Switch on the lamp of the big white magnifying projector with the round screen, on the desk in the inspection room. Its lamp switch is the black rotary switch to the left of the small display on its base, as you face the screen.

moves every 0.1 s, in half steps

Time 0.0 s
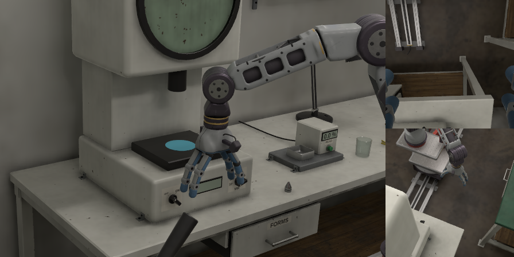C519 R520660615500600500419500441126t518426647i518574647m482574647r482426647e611567616

hold
R499502502501498498500t500504500i500496500m500496500r500504500
R499504504502494494500t500507500i500493500m500493500r500507500
R495508511504486485500t500510500i500490500m500490500r500510500
R493514517505478476500t500510500i500490500m500490500r500510500
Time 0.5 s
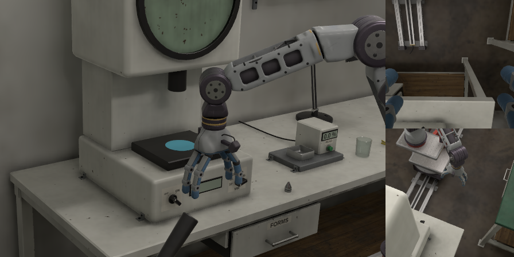C519 R520661616504600502422504437118t518433647i518567647m482567647r482433647e608568616

R491522524508468465500t500509500i500489500m500489500r500511500
R489526530510458455500t500507500i500489500m500489500r500511500
R486532536513450447500t500505500i500489500m500489500r500511500
R487536540514444442500t500505500i500489500m500489500r500511500
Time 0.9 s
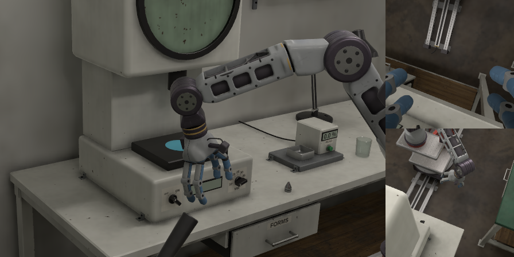C519 R519666622531594513447529420094t518443647i518554647m482554647r482446647e591579615

R487540540517442438500t500506500i500489500m500489500r500511500
R487542540517440438500t500507500i500489500m500489500r500511500
R487540540515440438500t500508500i500489500m500489500r500511500
R489540540515440438500t500509500i500489500m500489500r500511500
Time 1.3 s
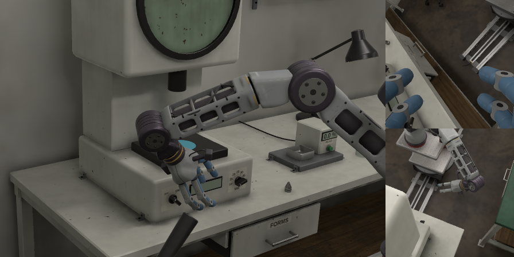C519 R517673631556572541500549413074t518451647i518541647m482541647r482459647e572597611

R491542541517442438500t500509500i500495500m500495500r500505500
R493542540517440438500t500509500i500495500m500495500r500505500
R493542542518440436500t500509500
R493540540517440438500t500505500
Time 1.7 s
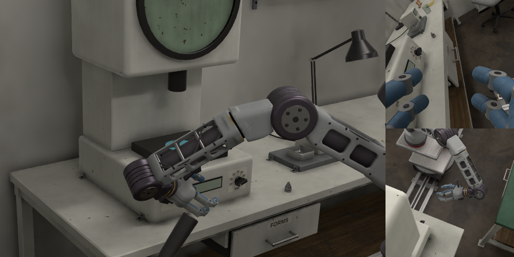C519 R516681640558540572555546430056t518462647i518534647m482534647r482466647e563611606

R494542542517440438500t500505500
R494540542515438438500t500504499i500494499m500494499r500506499
R496542543515438438500t500502500i500500499m500500499r500500499
R498540543515440438500i500501500m500501500
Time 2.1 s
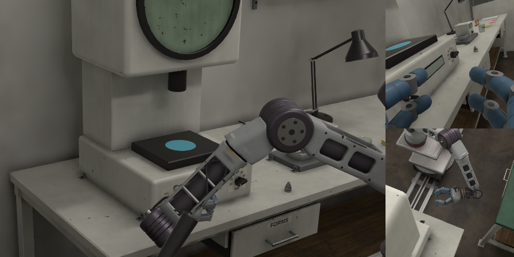C519 R514688650533509594592518466047t518467647i518530646m482530646r482470646e561616602

R498540545515440438500
R498538545515440438500r500499500
R500538546513440439500
R499538548513440439500
